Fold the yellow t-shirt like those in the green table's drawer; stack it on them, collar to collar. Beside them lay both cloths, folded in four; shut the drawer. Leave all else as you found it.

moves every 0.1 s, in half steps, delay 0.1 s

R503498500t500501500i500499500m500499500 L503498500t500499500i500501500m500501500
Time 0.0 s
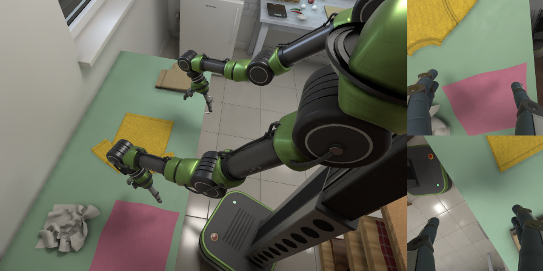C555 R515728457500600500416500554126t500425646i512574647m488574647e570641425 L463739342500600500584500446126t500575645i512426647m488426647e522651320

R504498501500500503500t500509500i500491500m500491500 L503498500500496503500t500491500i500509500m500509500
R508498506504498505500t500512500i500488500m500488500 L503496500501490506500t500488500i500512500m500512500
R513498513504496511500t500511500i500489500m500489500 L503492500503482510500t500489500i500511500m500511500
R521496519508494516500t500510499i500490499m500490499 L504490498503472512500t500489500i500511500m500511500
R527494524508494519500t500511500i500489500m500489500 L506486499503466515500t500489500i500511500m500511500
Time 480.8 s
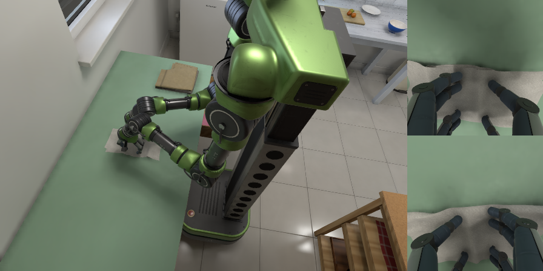C555 R440759425502600500599498485045t500468645i512531647m488531647e539703450 L437759403502600500401502515046t500532646i512469646m488469646e524703349

Rt500501500i500499500m500499500 Lt500499500
Rt500504499i500496499m500496499 L500506500t500494499i500504500m500504500
R500506500t500509498i500492498m500493498 L498506499t500488498i500508499m500508499
R497506500t500516496i500487497m500488497 L497506500t500482495i500513497m500513497
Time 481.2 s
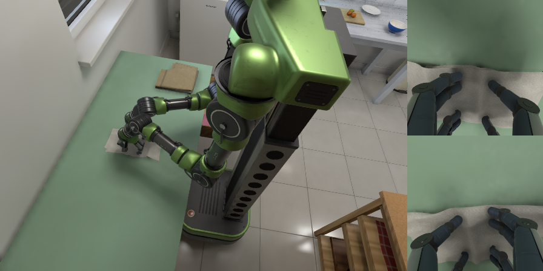C555 R440760425501600500599499485043t500470645i512529646m488529646e539703450 L437760403501600500401501515043t500530645i512471646m488471646e523703349

Rt500520494i500484496m500485496 Lt500479493i500517496m500516496
R497504500t500517495i500486497m500486497 L497502500t500485495m500513497
R497500500t500509498m500491499 L497500500t500495500i500507500m500507500
R496498502t500501502i500497501m500497501 L494498501t500502503i500501501m500501501
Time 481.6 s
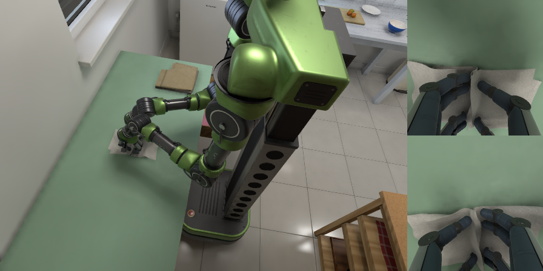C555 R440761425502600500599498485008t500489639i512514643m488515643e538703450 L437761403502600500401502514006t500509639i512486643m488486643e523703350

R496498502t500498503i500500502 Lt500504504i500499502m500499502
R496500502t500495503i500503502m500501501 L496500499t500505503i500497502m500497502
Rt500493503i500506502m500504502 L494500501t500507503i500495502m500495502
R496500499t500490503i500508502m500506502 Lt500509503i500494502m500494502
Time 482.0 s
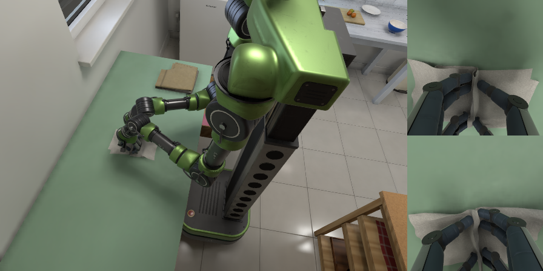C555 R439760425502600500599498486009t500487642i512513644m488515644e537702449 L436760403502600500401502514011t500513643i512485644m488485645e522702350

R494502501t500492503i500506502m500504502 L494502501t500507503i500496502m500496502
Rt500493503i500504502m500504502 Lt500506502i500496502m500497501
R496504502t500496502 L497504500t500506502m500498501
Rt500501500i500498500m500498500 Lm500498501
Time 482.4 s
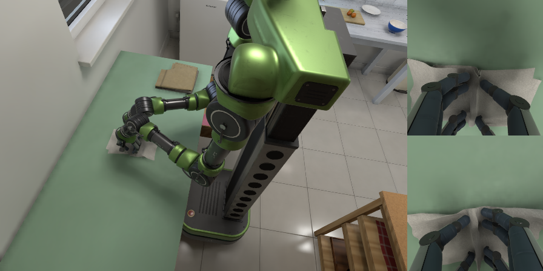C555 R438760425502600500599498486020t500482644i512519646m488519646e537702449 L435760403502600500401502514020t500518645i512481646m488481646e521702351

Rt500505499i500495499m500495499 Lt500505502
hold
Rt500503499 Lt500505501i500499501
Rt500501500i500499500m500499500
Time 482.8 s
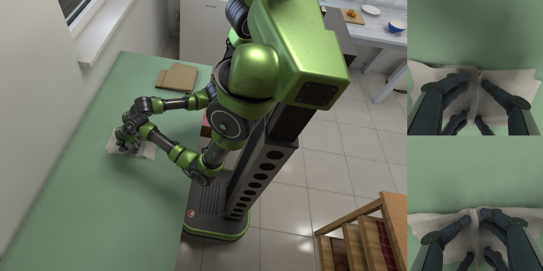C555 R438760425502600500599498486013t500485644i512515646m488516646e536702449 L434760403502600500401502514023t500520645i512480647m488480647e521702351

Rt500499501
Ri500501501m500501501
Rt500498502 Lm500500499
Rt500498501 Lt500500501i500502500m500503499
R502504501t500497501 L500506500t500495498i500505498m500506498
R500504500m500500501 L498506499t500487495i500511496m500511496
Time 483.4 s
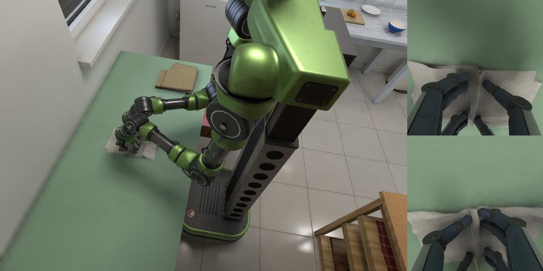C555 R438760426502600500599498486013t500486644i512515646m488516646e536702449 L434760403502600500401502514022t500521645i512481647m488482646e521702351

R497504500t500500501i500499500m500499500 L497506500t500479491i500516494m500516494
R497504500t500505499i500496499m500496499 L497504500i500514495
R496504502t500511496i500491497m500491497 L497500500t500488495i500510497m500510497
Rt500517492i500485494m500485494 L497500500i500510497
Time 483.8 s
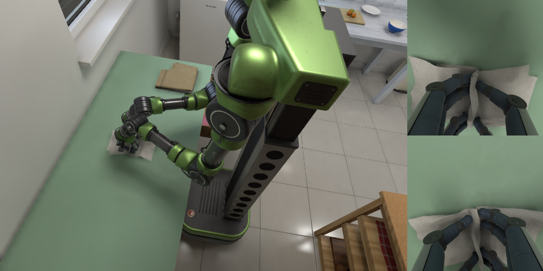C555 R437760426502600500599498486006t500489643i512512645m488513645e536702449 L434760403502600500401502514000t500508640i512490643m488492643e521702351

R499504502t500516493i500487495m500486495 L497500500m500509497
R499502502i500488496 Lt500490496
Ri500489496 Li500511496m500510496
R500502500t500513494i500488496m500489496
Ri500488495
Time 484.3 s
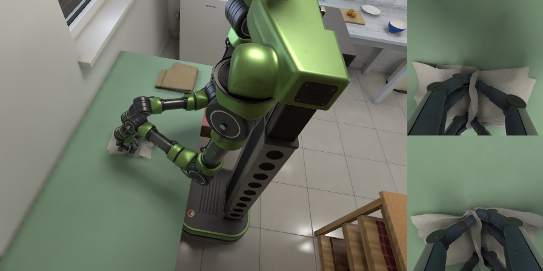C555 R436760426502600500599498486000t500493642i512509645m488510645e535702449 L433760403502600500401502514000t500508641i512491644m488492644e520702351

Rt500513493m500488495 Lt500489495
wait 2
R502496501 L500494500
R502486501 L501484498
R502472501 L501472498
R503460500 L503460500
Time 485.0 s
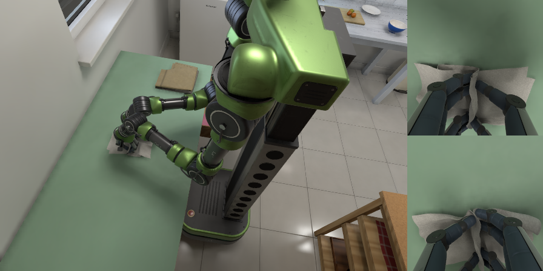C555 R436759426502600500599498485000t500493642i512508644m488509644e535702449 L433759403502600500401502515000t500508641i512491644m488492644e520702351

R503452500 L503454500500500503500
R506452499 L503450500
R503450500 L504450498
R503450500 L504450498
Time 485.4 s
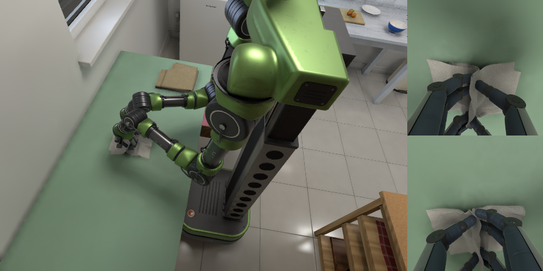C555 R437751426502600500599498486000t500493642i512508644m488509644e535702449 L433751403501600500401501514000t500508641i512491644m488492644e521702351

R503450500500500503500 L506452499
R506452499 L506450499
R507452500 L507450500
R510452500 L508450499
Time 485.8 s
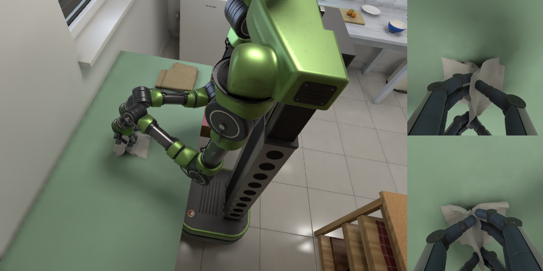C555 R437743426501600500599499486000t500493642i512508644m488509644e535702449 L434743403501600500401501514000t500508641i512491644m488492644e520702351

R508450499 L507450500
R508450499 L507450500500500503500
R507450500 L508452499
R510452500 L508452499
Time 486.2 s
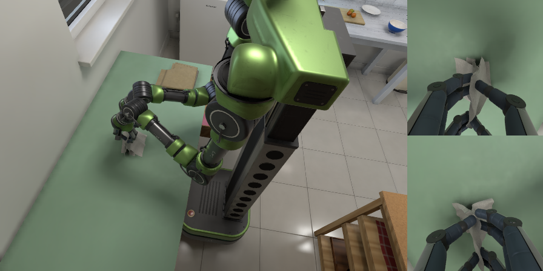C555 R438736426500600500599500485000t500493642i512508644m488509644e535702449 L435736403500600500401500514000t500508641i512491644m488492644e520702352

R513452500 L511452499
R514452498 L514452498
R516454499500500503500 L517454498
R518454499 L520454497
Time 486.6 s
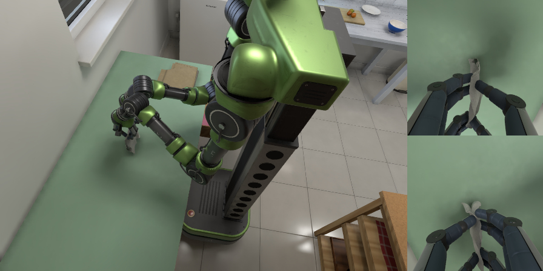C555 R440728425500600500599500486000t500493642i512508644m488509644e534702448 L436728403500600500401500514000t500508641i512491644m488492644e520702352

R521454499 L521456499
R523456500 L521454499
R523458500 L521458499
R520464500 L520462497
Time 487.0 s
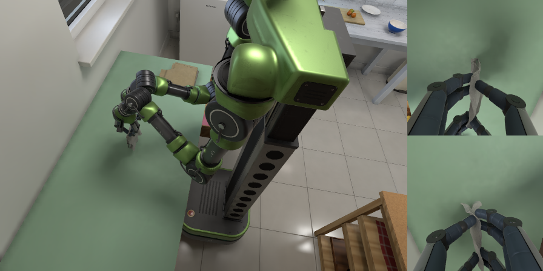C555 R443721425499600500599501486000t500493642i512508644m488509644e535702448 L439721403500600500401500514000t500508641i512491644m488492644e520702353

R516470499 L517470498
R513478500 L514478498
R508486499
hold
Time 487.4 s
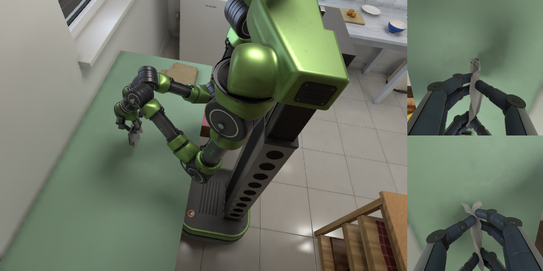C555 R445717425499600500599501486000t500493642i512508644m488509644e535702448 L442717403500600500401500514000t500508641i512491644m488492644e519702353

hold
L501498498
hold
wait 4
B493499500
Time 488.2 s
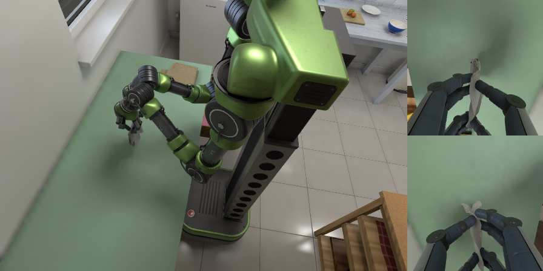C555 R445717425499600500599501486000t500493642i512508644m488509644e535702448 L442717403500600500401500514000t500508641i512491644m488492644e519702353

B482496500
R506496499500500500500 B468493501
B456491501
B446489501
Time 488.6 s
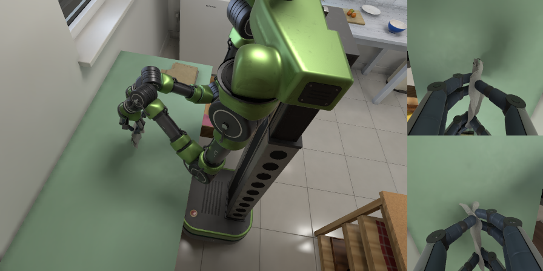C555 R453718425500600500599500486000t500493642i512508644m488509644e546702449 L449718403500600500401500514000t500508641i512491644m488492644e531702353

B439488500
B436487501
B435487501
B437487501
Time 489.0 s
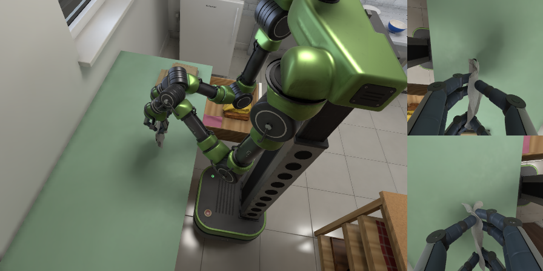C555 R480717426499600500599501486000t500493642i512508644m488509644e572702450 L477717404500600500401500514000t500508641i512491644m488492644e558702355

B442489501
B451490501
B461492500
B473494500
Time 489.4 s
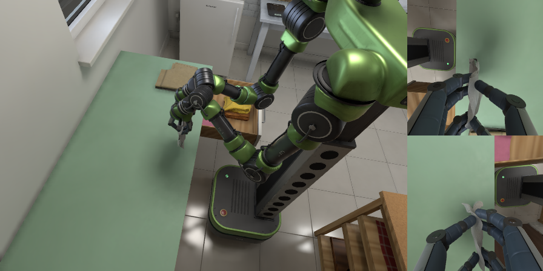C555 R503717427499600500599501486000t500493642i512508644m488509644e593702451 L500717405499600500401499514000t500508641i512491644m488492644e579702356

B486497500
B495496500
B495490500
B488479500
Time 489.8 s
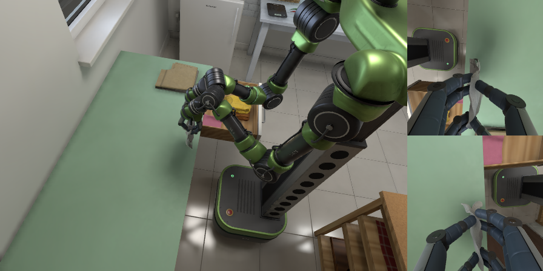C555 R509717428499600500599501486000t500493642i512508644m488509644e598702453 L505717406500600500401500514000t500508641i512491644m488492644e584702358

B480468500
R515494509 B474459500
B469451500
B466446500
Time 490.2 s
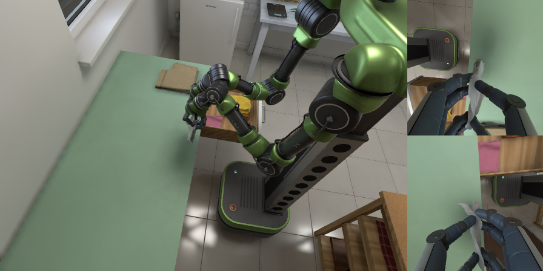C555 R519717441500600500599500486000t500493642i512508644m488509644e611702467 L515717418500600500401500514000t500508641i512491644m488492644e596702372

B464443501
B464442501
B465442500
L503498500 B467445500
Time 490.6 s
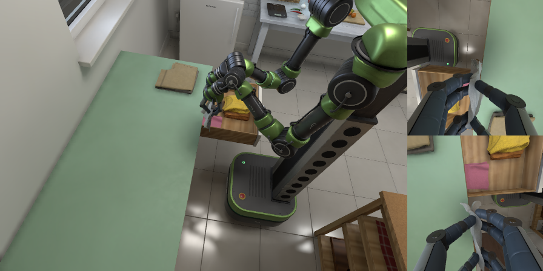C555 R536717462500600500599500486000t500493642i512508644m488509644e628702488 L533717439500600500401500514000t500508641i512491644m488492644e614702393

B469450500
B472456500
B477463500
B483473500
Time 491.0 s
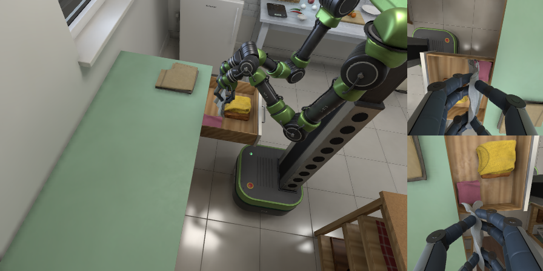C555 R552717481499600500599500486000t500493642i512508644m488509644e642702505 L549717458500600500401500514000t500508641i512491644m488492644e628702410

B490483500
hold
hold
hold
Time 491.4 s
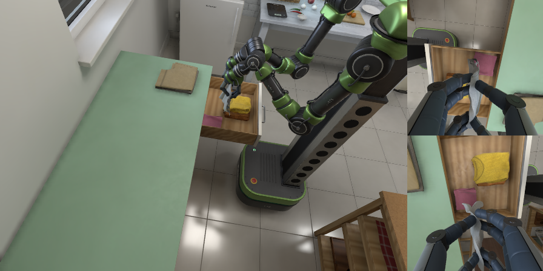C555 R557717486499600500599501486000t500493642i512508644m488509644e645702509 L553717464500600500401500514000t500508641i512491644m488492644e631702414

hold
hold
hold
hold
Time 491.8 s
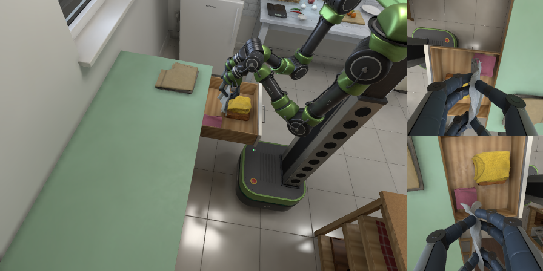C555 R556717485500600500599500486000t500493642i512508644m488509644e645702509 L553717463500600500401500514000t500508641i512491644m488492644e631702414

hold
hold
hold
hold
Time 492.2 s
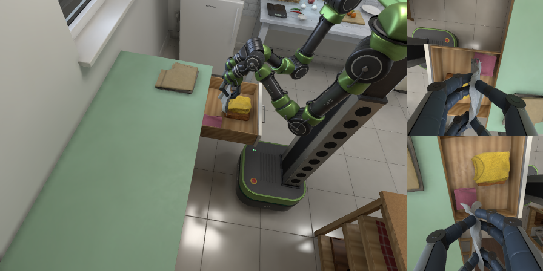C555 R556717486500600500599500486000t500493642i512508644m488509644e645702509 L553717463500600500401500514000t500508641i512491644m488492644e631702414

hold
hold
R503506502499502502500 L502506501
R503516502500502503500 L503516502500500503500
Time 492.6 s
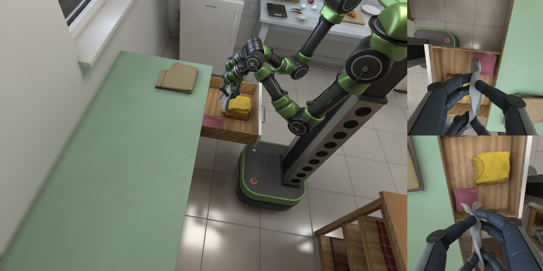C555 R556717486499600500599501486000t500493642i512508644m488509644e645702509 L553717463500600500401500514000t500508641i512491644m488492644e631702414

R505528506501502506500 L504528505501500506500
R505536506501502508500 L505536506501500508500
R507542508503500510500 L507542508501500511500
R505546509501500511500 L507546508501500511500
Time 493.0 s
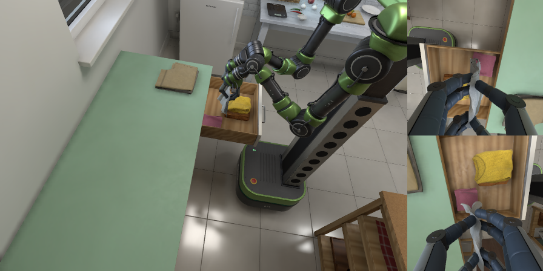C555 R556722487496600500599504485000t500493642i512508644m488509644e650703511 L553722464496600501401496514000t500508641i512491644m488492644e634702412

R505548509501500511500 L507548508501500511500
R505548509501500511500 L504548508503502510500
R507548508501500508500 L504548508503502510500
R507546508503500510500 L504546508501500511500
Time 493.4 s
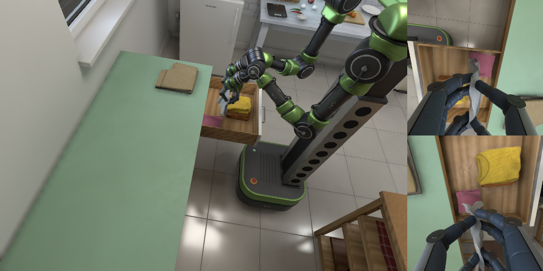C555 R557730488491600501598510485000t500493642i512508644m488509644e657703513 L553730466491600502401491514000t500508641i512491644m488492644e638703409

R507546508501500511500 L507546508501500511500
R507546508501500511500 L507546508501500511500
R505546509501500511500 L507546508503500510500
R504546508500500510500 L505546506503500510500
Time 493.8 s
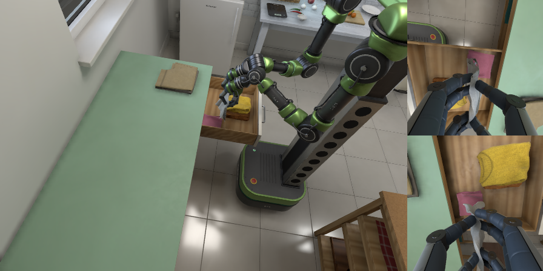C555 R557738489485599502598515485000t500493642i512508644m488508644e662703515 L554738467485599502402485514000t500508641i512491644m488492644e642703406

R504548508501500511500 L505546506501500511500
R505548506501500511500 L505548506501502511500
R508548506503498512500 L508548506500502513500
R508546506502498514500 L508548506502500514500
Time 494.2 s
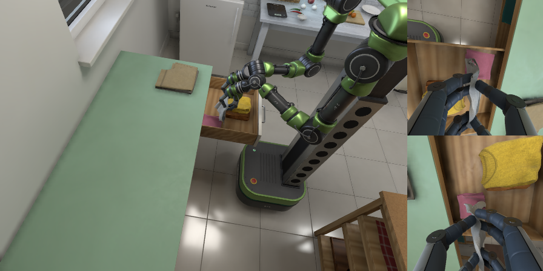C555 R558745491479598503597521486000t500493642i512508644m488508644e667703517 L554745468479598503403479514000t500508641i512491644m488492644e644703404

R508548506502500517500 L508548506502500517500
R508548506502500517500 L508548506504500518500
R508548506504500518500 L506546505504500518500
R506548505503500520500 L506548505504500518500
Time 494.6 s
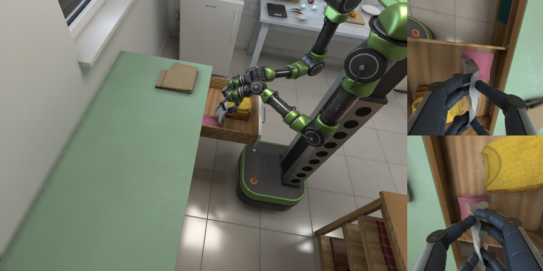C555 R558753492471596504595530486000t500493642i512508644m488508644e671702519 L555753469470595504406470514000t500508641i512491644m488492644e647703401

R506548505503500520500 L508548503504500518500
R508548503501500518500 L508548503504500518500
R509546502502500517500 L510548500502500517500
R512546497502500514500 L510548497501500516500m500510496
